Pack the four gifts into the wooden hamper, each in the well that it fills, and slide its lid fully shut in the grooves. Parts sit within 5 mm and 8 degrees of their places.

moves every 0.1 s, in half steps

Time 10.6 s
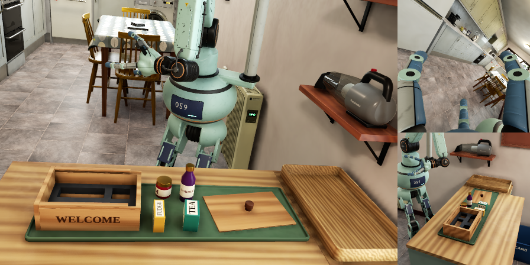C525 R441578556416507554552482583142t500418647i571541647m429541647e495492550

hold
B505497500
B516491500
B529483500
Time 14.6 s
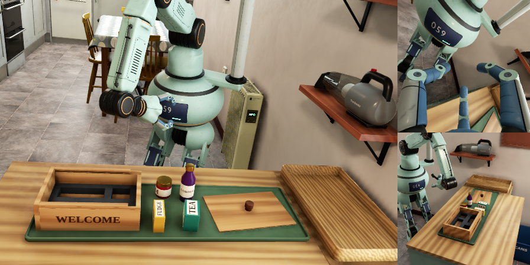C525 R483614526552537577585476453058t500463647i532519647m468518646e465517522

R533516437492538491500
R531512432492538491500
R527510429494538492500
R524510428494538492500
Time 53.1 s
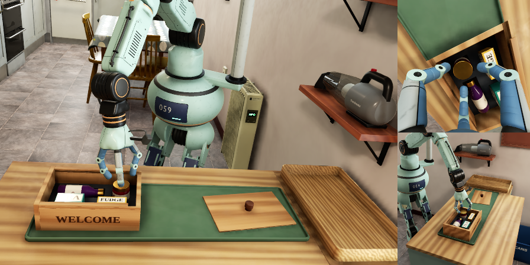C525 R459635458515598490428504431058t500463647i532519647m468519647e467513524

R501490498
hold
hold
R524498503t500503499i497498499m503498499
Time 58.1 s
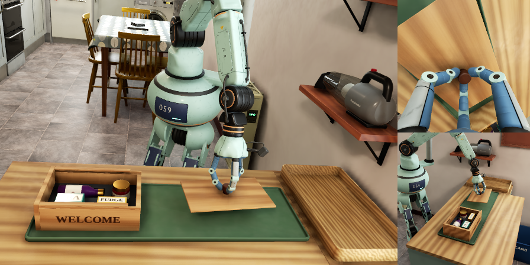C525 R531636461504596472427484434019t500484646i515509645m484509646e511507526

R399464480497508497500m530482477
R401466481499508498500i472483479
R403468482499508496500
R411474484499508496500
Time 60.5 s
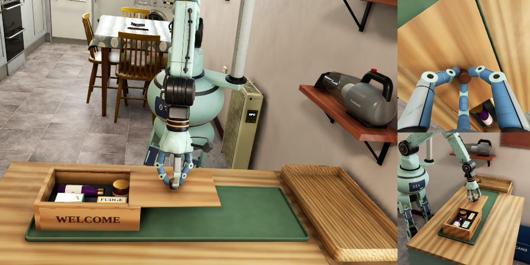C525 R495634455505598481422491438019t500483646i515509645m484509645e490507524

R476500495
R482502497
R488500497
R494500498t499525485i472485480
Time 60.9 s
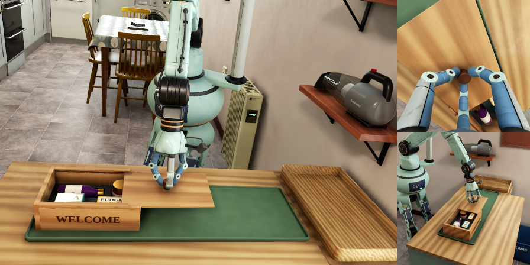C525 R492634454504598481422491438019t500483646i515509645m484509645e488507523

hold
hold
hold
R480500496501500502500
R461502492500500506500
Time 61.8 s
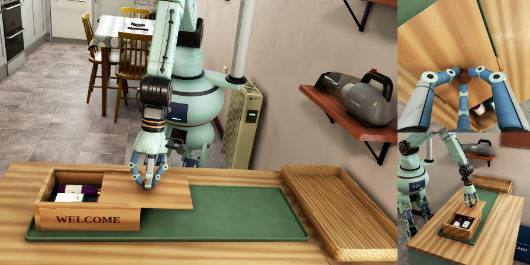C525 R476635452499598480423487438019t500484646i515509645m484509646e481510523

R420500489499500502500
R420500487
R420500487499500502500
R422500489
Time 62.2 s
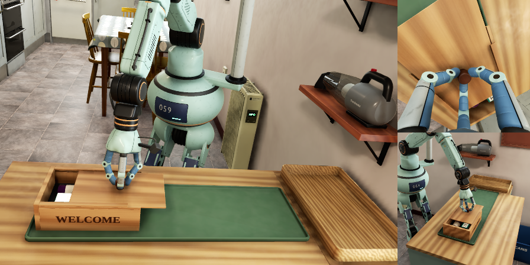C525 R459635449499598480423486437019t500484646i515509645m484509646e472513522

R432500490
R444500492499500502500
R461500492
R475500495
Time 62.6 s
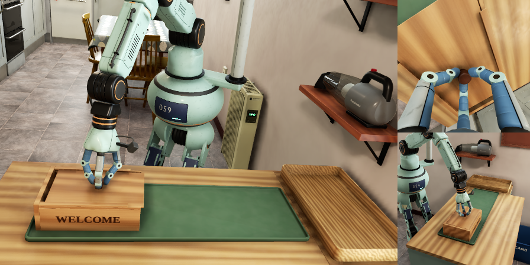C525 R446635447498598480423486438019t500484646i515509645m484509646e466516522

R488500498
R496500501
R498500499
R498500499
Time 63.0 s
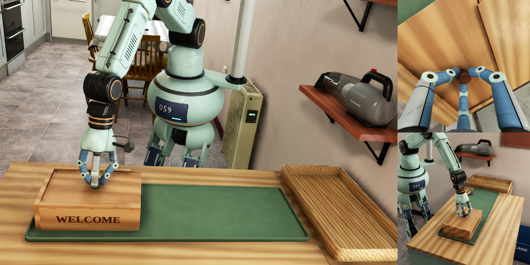C525 R445635447498598480423486437019t500483646i515509645m484509646e465517522

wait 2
Rt500513494i485491492m516490491
R498498499t500501500i499500500m501500500
Rt500498500i502501500m498501500
Rt500496500i503502500m497502500
Rt500489499i509505500m491505500
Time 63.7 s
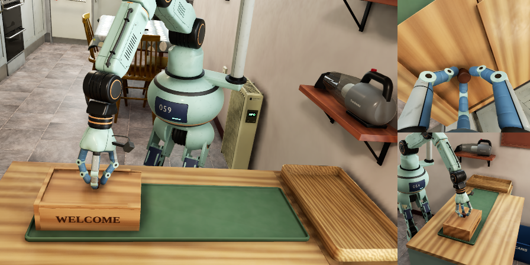C525 R444634447498598480423485438026t500479647i518510646m481510646e465516522

Rt500480499i517510500m485509500
Rt500483500i513508501m488508501
R502498501t500491500m492505500
R501484502t500499500
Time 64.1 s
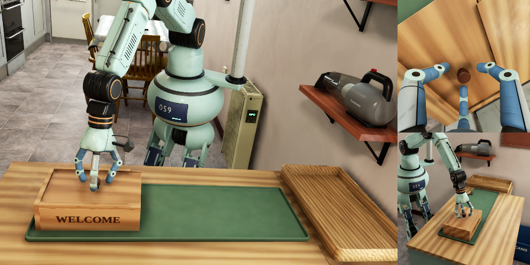C525 R444634447498598480423485438058t500462646i532518647m469518647e465516522

R502466507
R504446516
R507434525
R511432539
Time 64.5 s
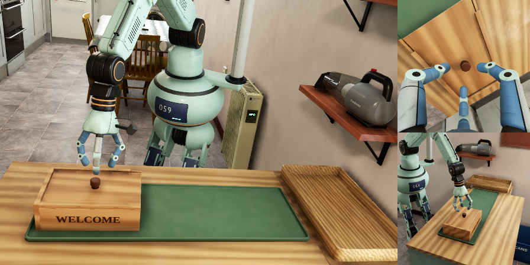C525 R446622452497598479423485438058t500463646i532519647m468518646e467507527

R515438548
R516448551
R515458546
R511470533
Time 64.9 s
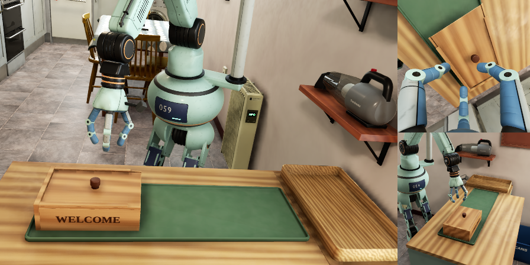C525 R449612461497598479423485438058t500463646i532519647m468518646e470494537

R505482518
R502492509
hold
hold
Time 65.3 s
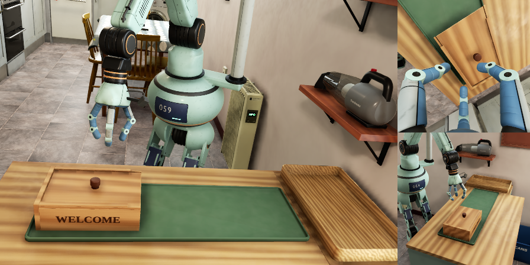C525 R449609464498598480423485438058t500463646i532519647m468518646e470492539

R500500500
hold
hold
hold
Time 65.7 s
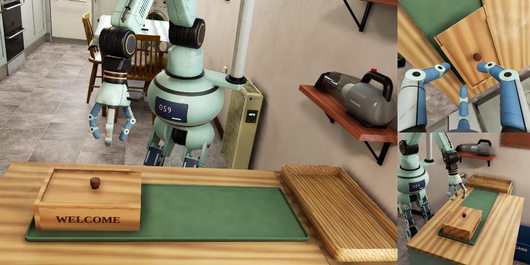C525 R449609464498598480423485438058t500463646i532519647m468518646e470492539

hold
hold
hold
hold
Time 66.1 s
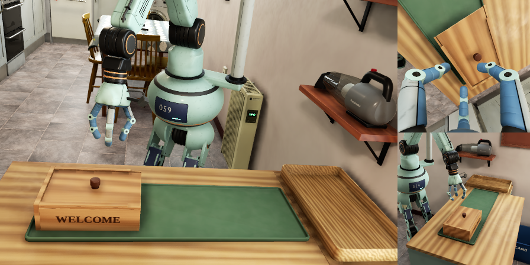C525 R449609464498598480423485438058t500463646i532519647m468518646e470492539

done
